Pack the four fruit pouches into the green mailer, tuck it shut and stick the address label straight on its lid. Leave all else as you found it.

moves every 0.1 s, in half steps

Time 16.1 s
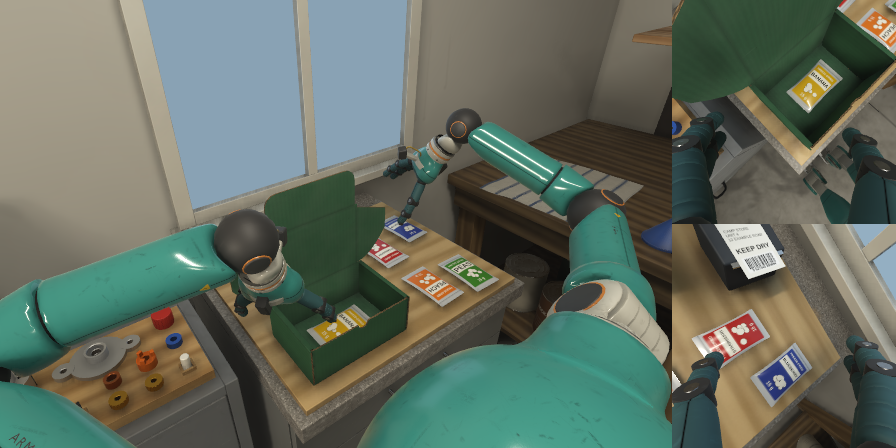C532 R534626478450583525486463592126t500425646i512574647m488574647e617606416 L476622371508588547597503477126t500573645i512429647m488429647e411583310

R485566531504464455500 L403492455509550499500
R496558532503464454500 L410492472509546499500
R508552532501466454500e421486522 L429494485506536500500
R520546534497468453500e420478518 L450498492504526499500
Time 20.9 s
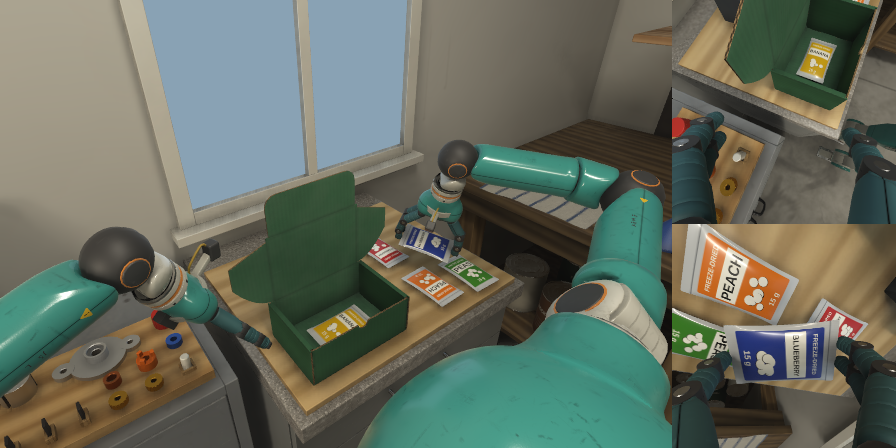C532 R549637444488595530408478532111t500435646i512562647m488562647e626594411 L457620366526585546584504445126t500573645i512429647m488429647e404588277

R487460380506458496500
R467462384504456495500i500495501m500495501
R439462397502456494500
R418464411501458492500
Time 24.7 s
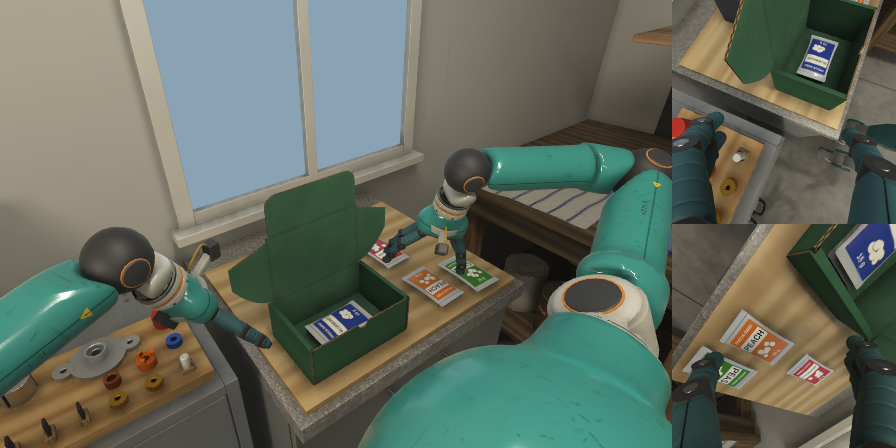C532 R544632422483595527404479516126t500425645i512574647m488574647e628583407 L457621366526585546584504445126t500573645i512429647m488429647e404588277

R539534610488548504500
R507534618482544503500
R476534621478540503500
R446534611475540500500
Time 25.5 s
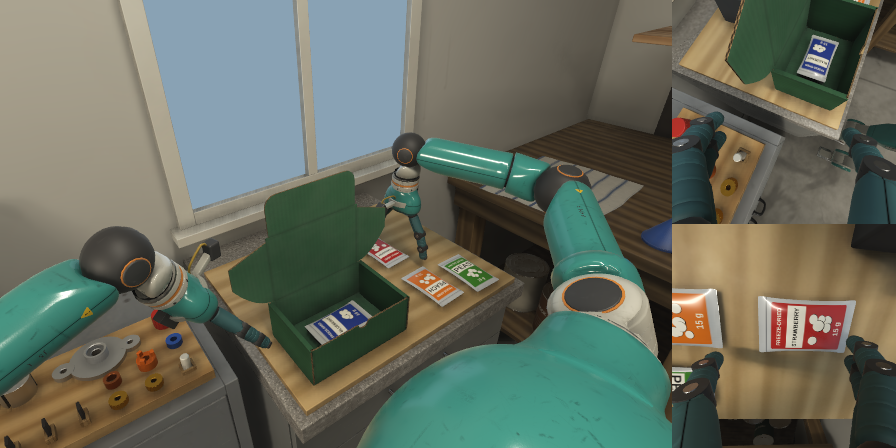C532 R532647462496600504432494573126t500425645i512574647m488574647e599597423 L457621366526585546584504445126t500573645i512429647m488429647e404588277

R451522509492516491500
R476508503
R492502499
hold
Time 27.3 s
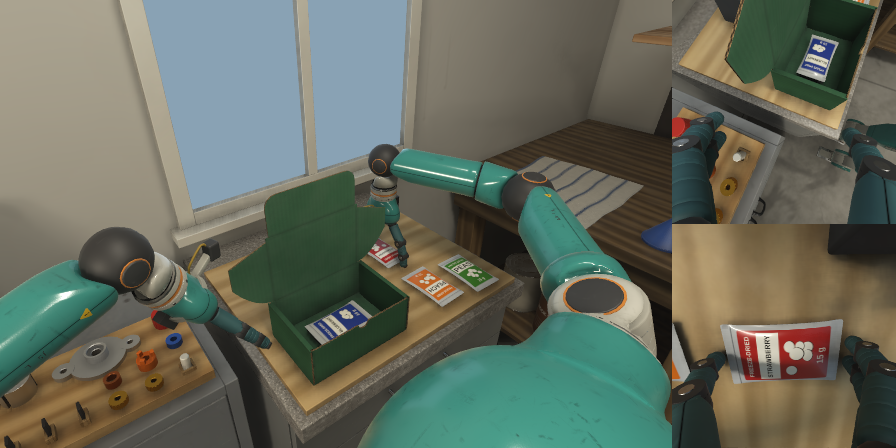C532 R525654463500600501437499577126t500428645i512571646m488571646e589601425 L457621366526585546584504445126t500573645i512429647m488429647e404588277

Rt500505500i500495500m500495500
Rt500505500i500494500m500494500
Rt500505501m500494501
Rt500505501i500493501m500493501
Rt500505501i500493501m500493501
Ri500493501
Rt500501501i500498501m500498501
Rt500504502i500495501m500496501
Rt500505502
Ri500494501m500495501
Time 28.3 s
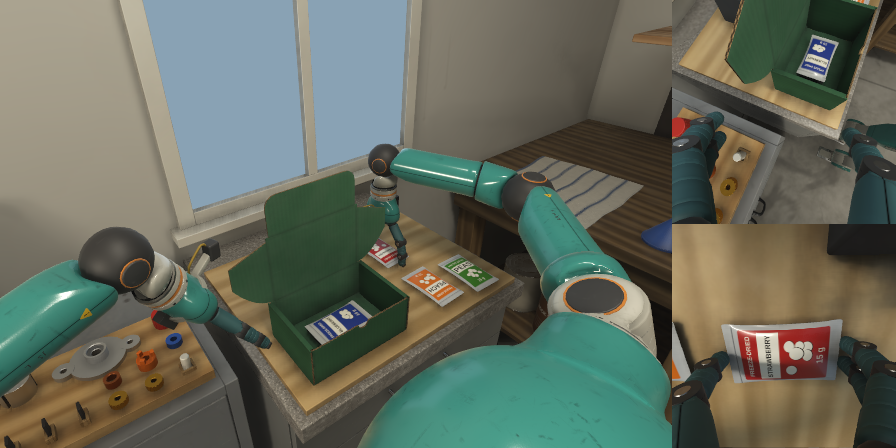C532 R525654463500600501437499577116t500432646i512565646m488565646e589601425 L457621366526585546584504445126t500573645i512429647m488429647e404588277

R501502498t500505501m500495501
R504498499500500500500
R518488497503494503500
R534478494508488507500
R556464485513480511500
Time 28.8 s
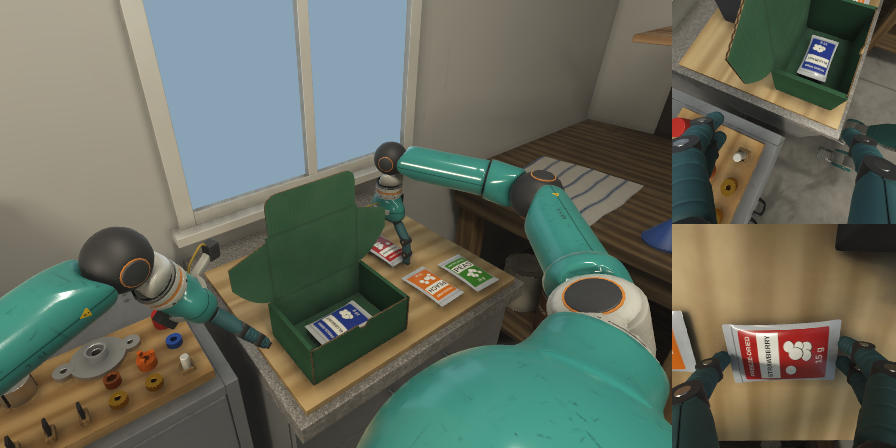C532 R528652463497600504433495574114t500433646i512564646m488564646e595599424 L457621366526585546584504445126t500573645i512429647m488429647e404588277

R571454471517470512500
R577448446520464509500t500505501m500496501
R571450420521460505500
R555454398521458501500
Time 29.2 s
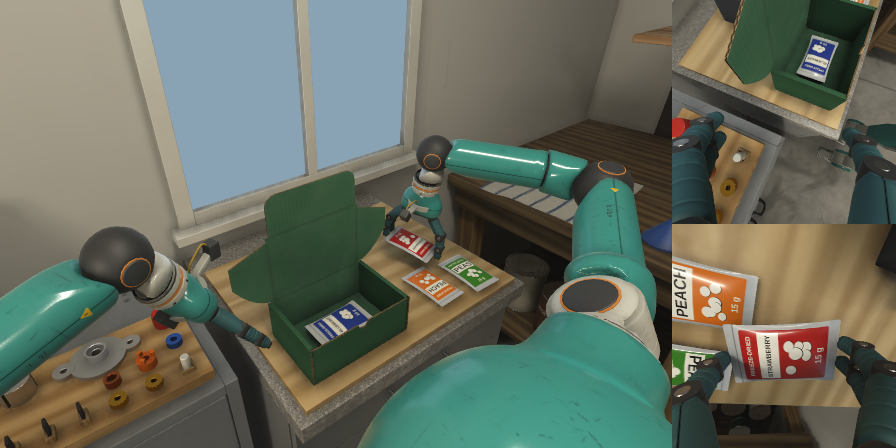C532 R544642452488598517418481554112t500434646i512563646m488563647e619591415 L457621366526585546584504445126t500573645i512429647m488429647e404588277

R536458387520458496500
R509460385518458496500
R483460387515454494500t500505501i500495501m500496501e509472484
R449458399511454493500e467494523
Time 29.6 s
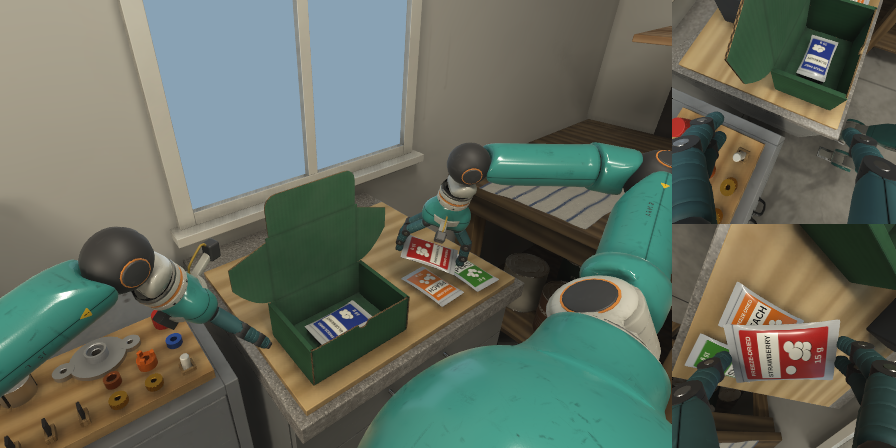C532 R546633428484595527405478522111t500434646i512563646m488562647e630583406 L457621366526585546584504445126t500573645i512429647m488429647e404588277

R422458411507454492500e423508554
R403466423503456491500e382514568
R394470431504458489500e358510566
R391486434504460489500e344510551
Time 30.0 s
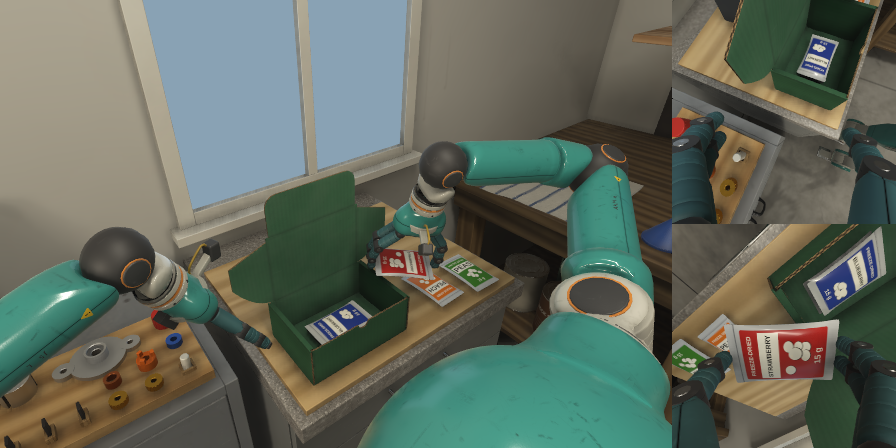C532 R528626411482595526402485489110t500435646i512562647m488562647e607585419 L457621366526585546584504445126t500573645i512429647m488429647e404588277

R388496437504458489500e346504533
R394528444506458487500
R406552452508456490500
R433576467507460492500
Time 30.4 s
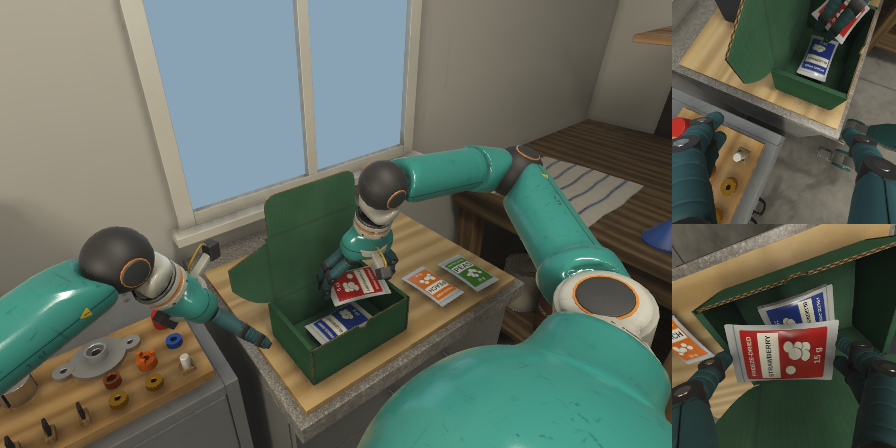C532 R505630399483595525409495458109t500435646i512561647m488561647e577588424 L457621366526585546584504445126t500573645i512429647m488429647e404588277

R459584484506466494500
R480570496503476497500
R494548500503484499500t500503500i500497500m500498500
R500526500t500501500i500499500m500499500
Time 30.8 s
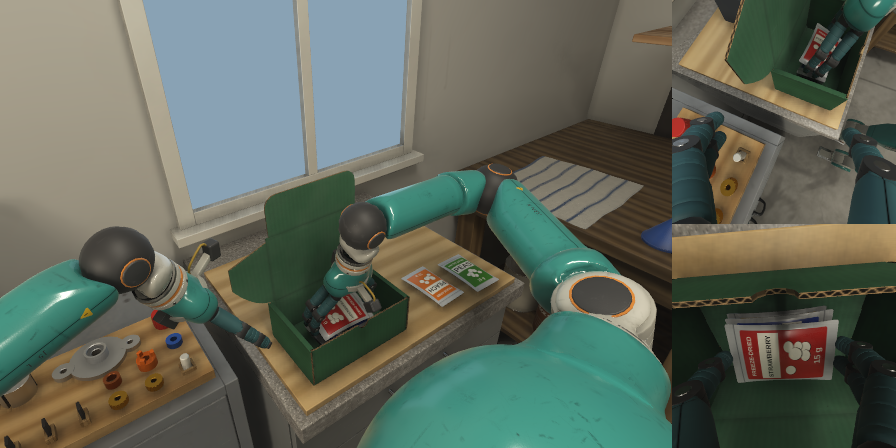C532 R499645397482595525419500442108t500436646i512561647m488561647e571597424 L457621366526585546584504445126t500573645i512429647m488429647e404588277

R500508500500498500500t500499500i500501500m500501500
Rt500498500i500503500m500503500
Rt500496500i500504500m500504500
Rt500493500i500508500m500507500
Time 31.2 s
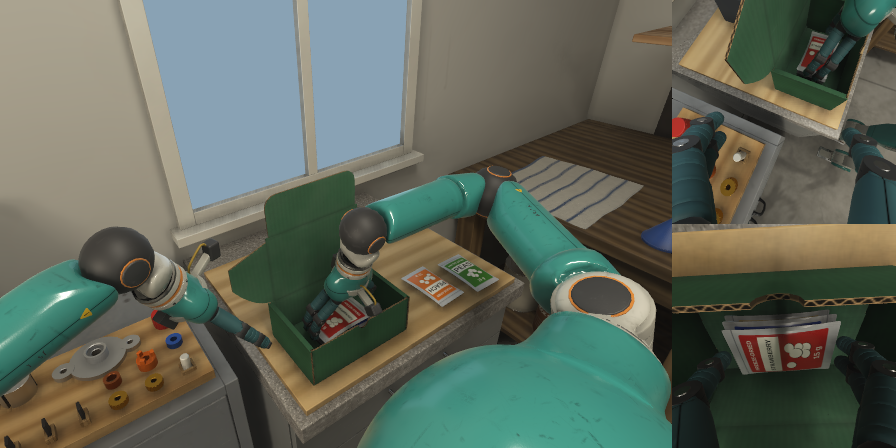C532 R499646397482595525419500441114t500433646i512564647m488564647e571597424 L457621366526585546584504445126t500573645i512429647m488429647e404588277

Ri500508500m500507500
Ri500505500
hold
Rm500501500
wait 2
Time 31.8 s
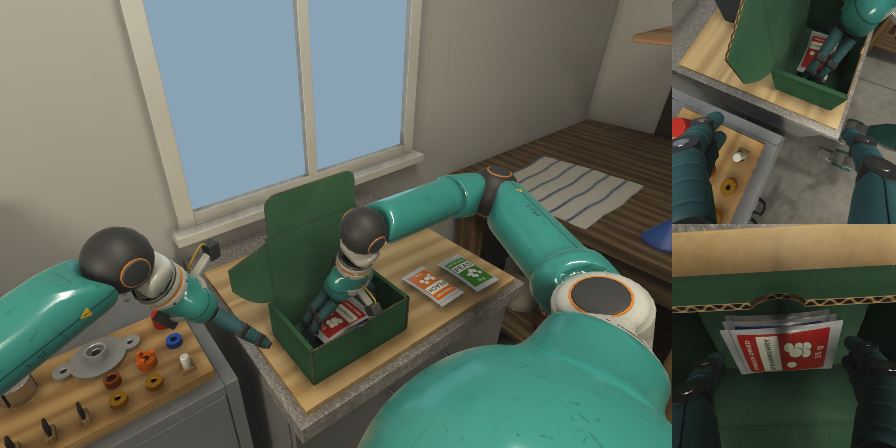C532 R499646397482595525419500441126t500427646i512571646m488571647e571597424 L457621366526585546584504445126t500573645i512429647m488429647e404588277

R501484498499506502500t500498500i500503500m500502500
R503466497497514503500
R508446496496526505500i500502500m500502500
R515434499494534504500
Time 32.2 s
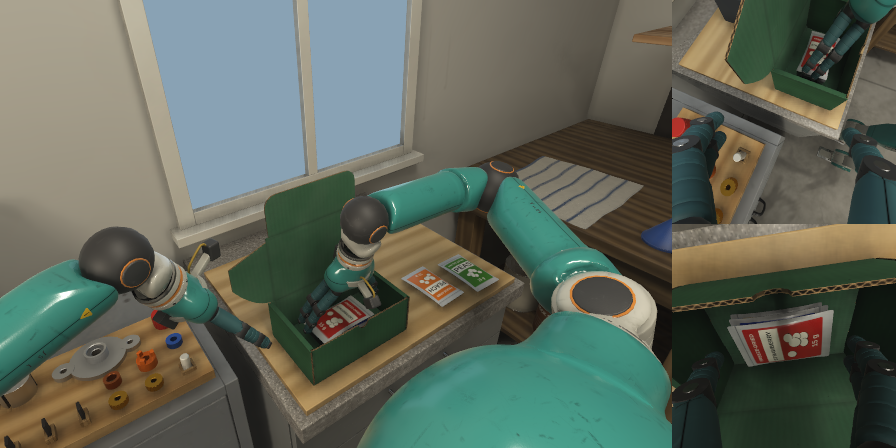C532 R500639397482595525414497450126t500425646i512574646m488574647e571594424 L457621366526585546584504445126t500573645i512429647m488429647e404588277

R532428506493542508500
R550434515492550512500e555460499
R570454525489552513500e587466498
R583478536489550513500e611486495
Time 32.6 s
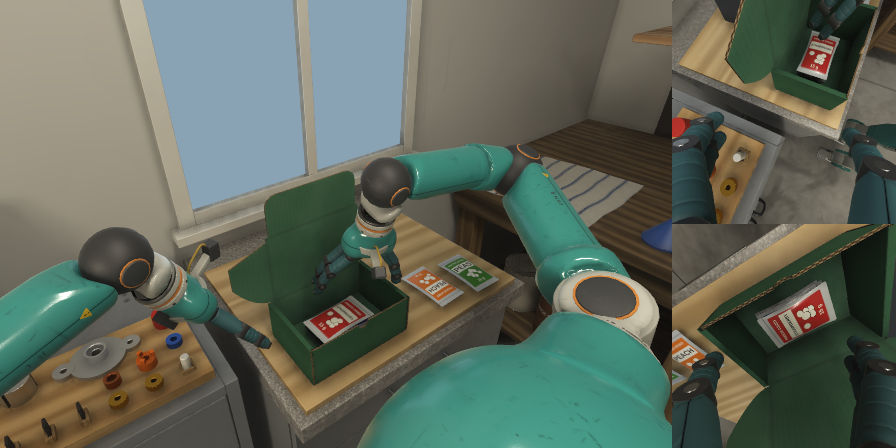C532 R510626400483595525402487483126t500425646i512574646m488574647e582586423 L457621366526585546584504445126t500573645i512429647m488429647e404588277

R589500544489550513500e625498487
R590516547490550511500
R588524546489550509500
R584530545487552506500
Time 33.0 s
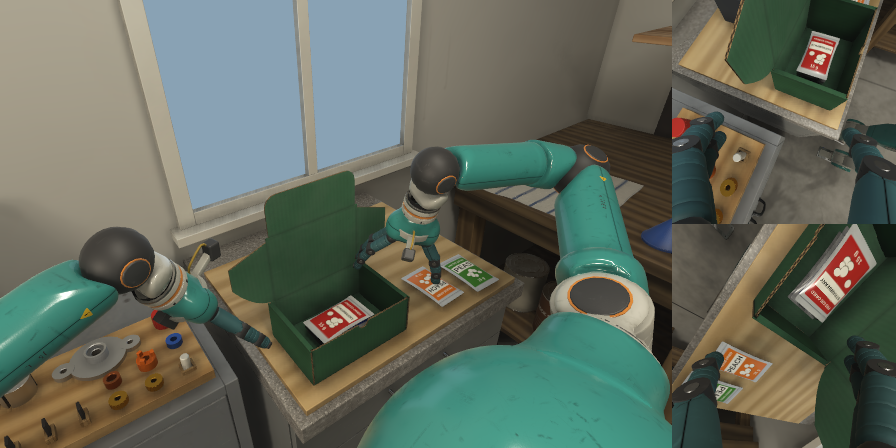C532 R529628409483596524405478521126t500425646i512574646m488574647e609586418 L457621366526585546584504445126t500573645i512429647m488429647e404588277

R576540544487552502500
R569550546484550499500
R556560553480548496500
R545564555479546493500
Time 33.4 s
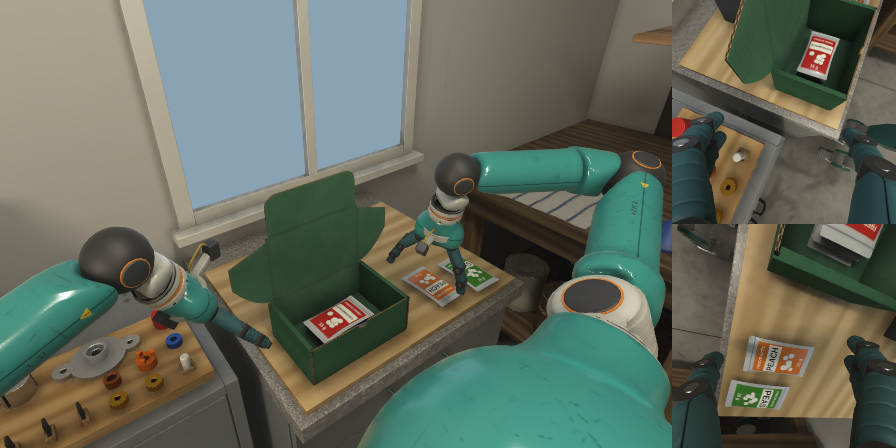C532 R543636417489598518417481553126t500425646i512574646m488574647e624586411 L457621366526585546584504445126t500573645i512429647m488429647e404588277

R533558551478540490500
R523548544480534491500
R515534532485524495500
R510524520489516496500
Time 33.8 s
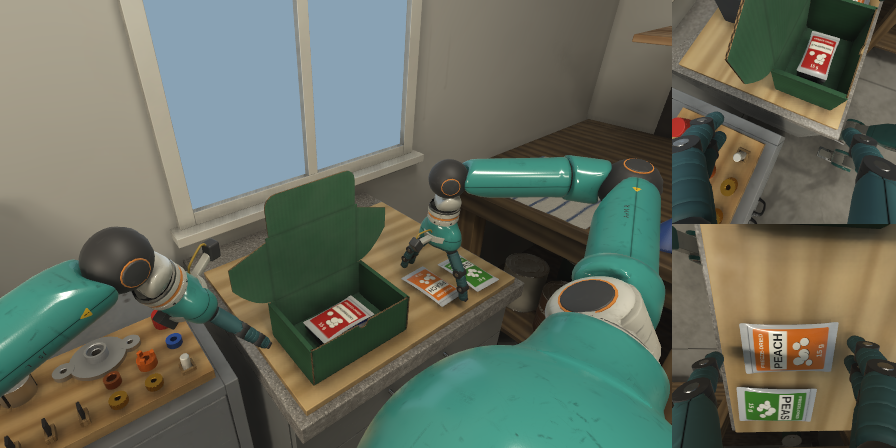C532 R550649428498600503436497577126t500425646i512574646m488574647e624590411 L457621366526585546584504445126t500573645i512429647m488429647e404588277

R505510510
hold
hold
R498500499
hold
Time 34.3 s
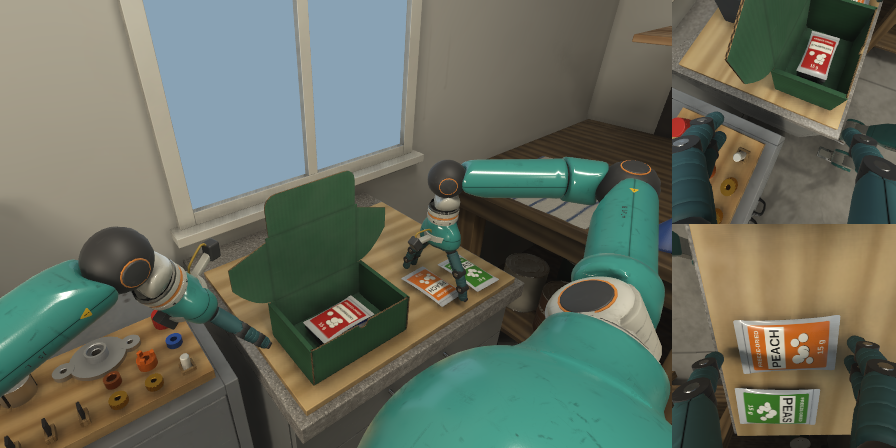C532 R551650429499600500439499579126t500425646i512574646m488574647e624590412 L457621366526585546584504445126t500573645i512429647m488429647e404588277

R497506501
R496514505
R496520505
R497520503
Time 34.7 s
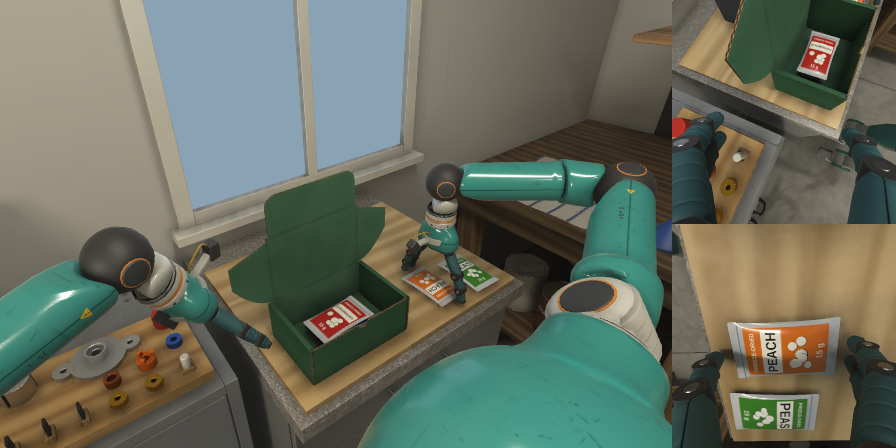C532 R550652430499600500438499579126t500425646i512574646m488574647e623592413 L457621366526585546584504445126t500573645i512429647m488429647e404588277

R499516502
R500510500
hold
hold
Rt500504500i500495500m500495500
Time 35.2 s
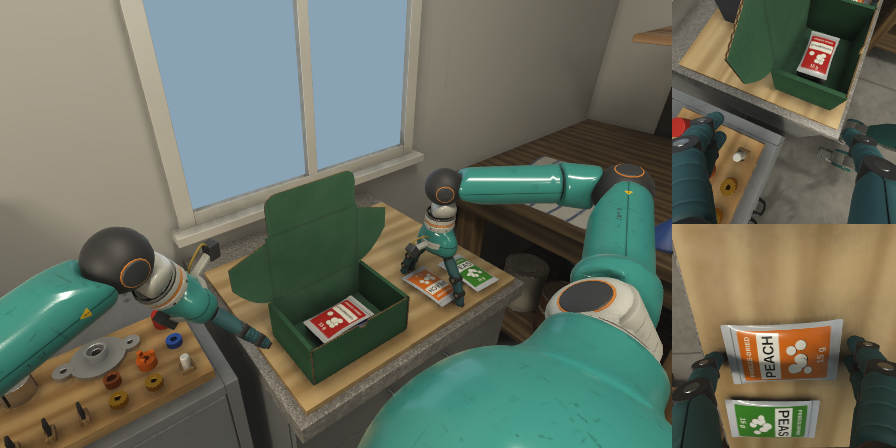C532 R550655430499600501439499579126t500425646i512574646m488574647e623592413 L457621366526585546584504445126t500573645i512429647m488429647e404588277

Rt500505500i500494500
Rt500505500
Rt500505500i500494500m500495500
Rt500506500i500494500m500494500
Rt500506501i500493501
Ri500493501m500494501
Rt500505501i500493501m500493501
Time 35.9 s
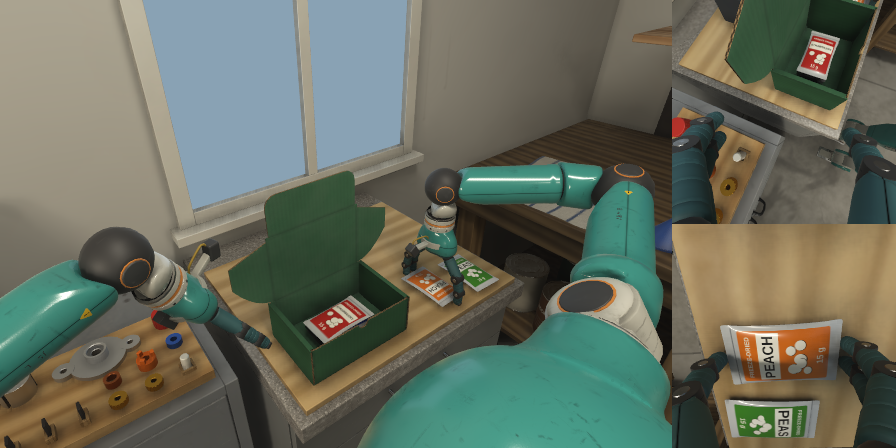C532 R550655430499600501438499579119t500430645i512566646m488567646e623592413 L457621366526585546584504445126t500573645i512429647m488429647e404588277

Ri500493501
Rt500501501i500498501m500493501
Rt500500501m500493501
hold
Rt500505501i500496501m500497501
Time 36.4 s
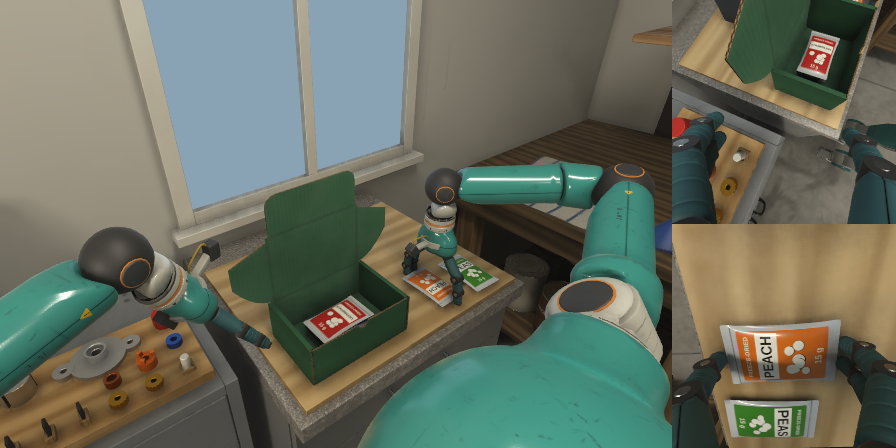C532 R550654430499600501438499579116t500431645i512564646m488564646e623592413 L457621366526585546584504445126t500573645i512429647m488429647e404588277

Rt500508502i500494501m500497501
hold
R503502499m500496501
R501496498501498498500m500495501
R498488493504492501500
R494476487509486503500
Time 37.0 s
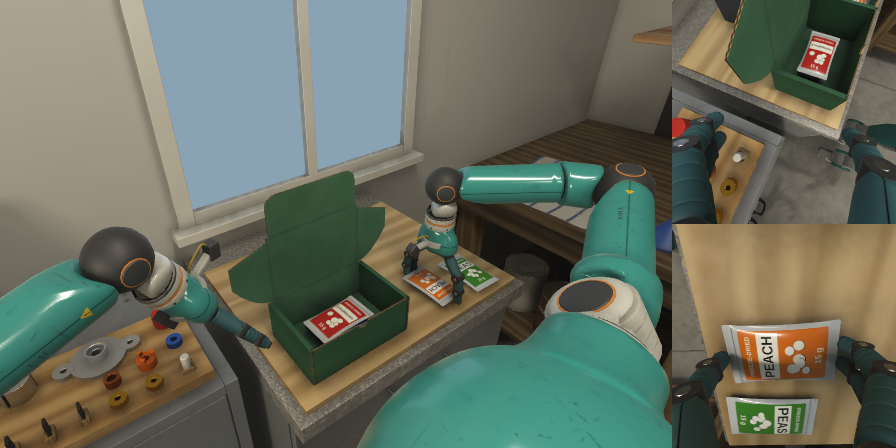C532 R550653429499600503436497576113t500433646i512563646m488563646e623592412 L457621366526585546584504445126t500573645i512429647m488429647e404588277

R491458478515478505500
R485442470519470506500
R477430463521462507500e503468491
R468424458521456507500
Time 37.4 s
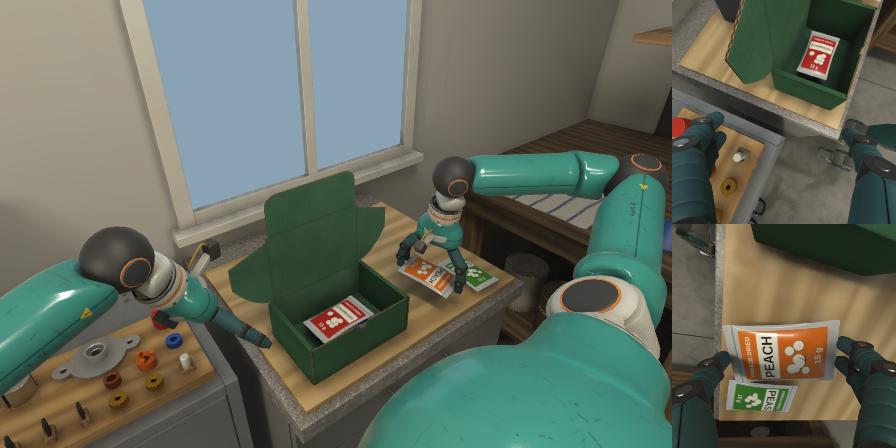C532 R545640423492598516420484557112t500433646i512562647m488562646e625587410 L457621366526585546584504445126t500573645i512429647m488429647e404588277

R456426454519450506500
R446436453516450503500
R434446453513448498500
R425458452512448496500
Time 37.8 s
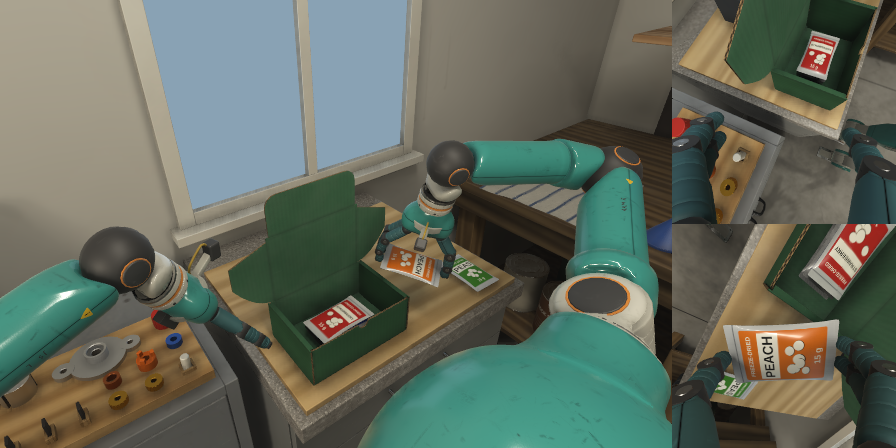C532 R533627413483596523405478521111t500434646i512562647m488562647e616585415 L457621366526585546584504445126t500573645i512429647m488429647e404588277

R417472453511450493500
R413482452511450491500
R413496452510448489500e384498525
R413510456510448489500
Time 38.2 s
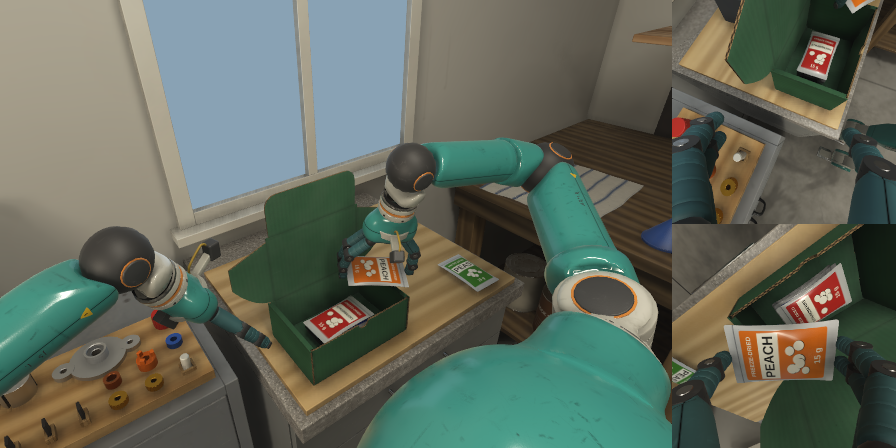C532 R514624403482595524403486482110t500434646i512562647m488562647e592585422 L457621366526585546584504445126t500573645i512429647m488429647e404588277

R418532462510450489500
R427552467510452489500t500503500i500496501m500496501
R448564480508458490500
R469568492507464492500
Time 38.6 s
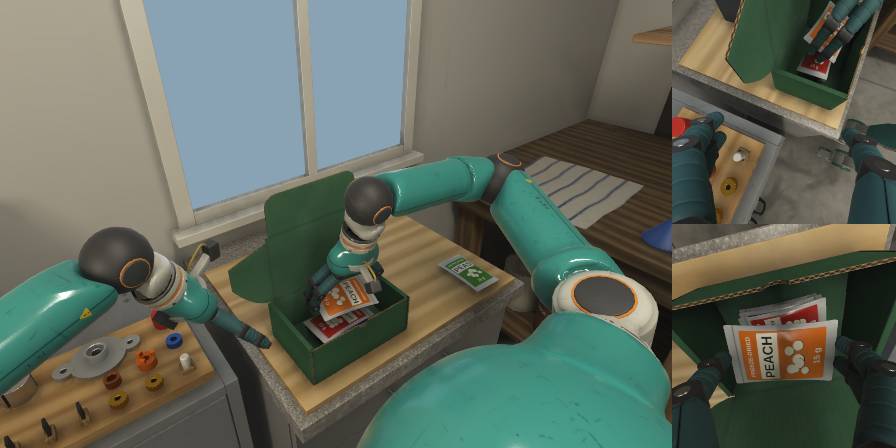C532 R500635397482595524413496450109t500434646i512561647m488561647e573591424 L457621366526585546584504445126t500573645i512429647m488429647e404588277

R485556499506474494500t500505500i500496500
R496540501504482495500t500504500i500497500m500498500
R498520499t500501500i500499500m500499500
R500506500t500499500i500501500m500501500
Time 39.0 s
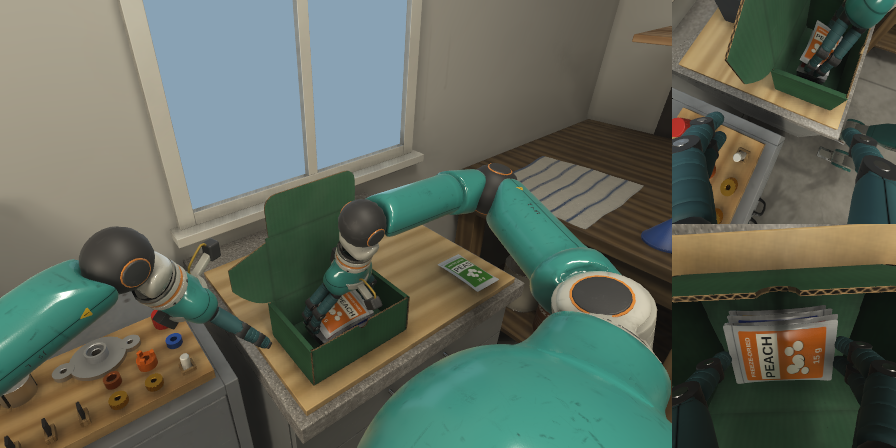C532 R499642397482595525419500441109t500434645i512560647m488561647e571596424 L457621366526585546584504445126t500573645i512429647m488429647e404588277

Rt500497500i500503500m500503500
Rt500496500i500504500m500504500
Rt500493500i500508500m500508500
Rt500495500i500508500m500508500
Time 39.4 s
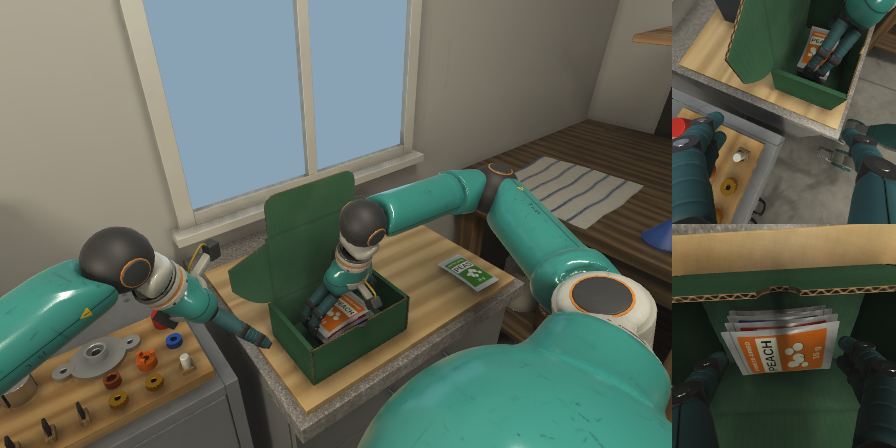C532 R499642397482595525419500441122t500428645i512567647m488567647e571596424 L457621366526585546584504445126t500573645i512429647m488429647e404588277

Ri500506500
hold
Rt500501500
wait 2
R503484497499506504500t500505500i500496500m500496500 Lt500495500i500504500m500504500
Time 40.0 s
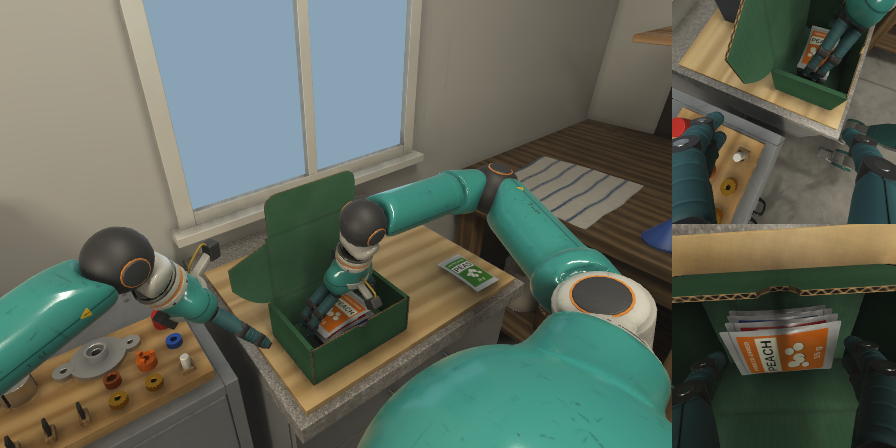C532 R499642397482595525419500442126t500428645i512571647m488571647e571596424 L457621366526585546584504445126t500572645i512429647m488429647e404588277

R507464492495514509500t500513500i500488500m500488500 Lt500487500i500512500m500511500
R511438485489524513500 Lm500511500
R515422480486534516500t500510500i500489499m500489499 Lt500491500i500511499m500510499
R518410477484540518500t500506500i500489499m500489499 Lt500494500i500511499m500510499
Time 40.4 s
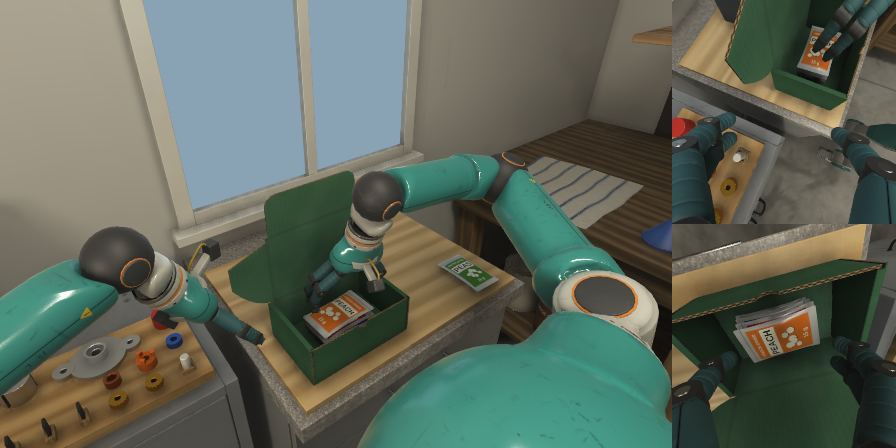C532 R501630394477595522411489456101t500441645i512559647m488559647e574590424 L457621366526585546584504445102t500560645i512441647m488441647e404588277

R519408475481540519500t500504500i500489500m500489500e524446491 Lt500495500i500511500m500511500
R516420478484536516500t500504500i500487500m500488500e520452492 Lt500495500i500512500m500512500
R511440485488528511500t500506500i500487500m500487500 Lt500494500i500513500m500513500
R505468491t500508500i500488500m500488500 Lt500493500i500512500m500512500
